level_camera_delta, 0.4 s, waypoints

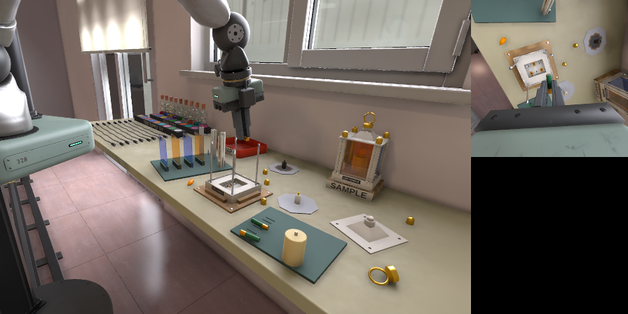R 26 150 606, 17 97 16, 83 -23 52, 8. Base. Camera 1052, 2 33 94, 100 -5 0

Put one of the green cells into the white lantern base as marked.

R494576509498480495492 B500500500
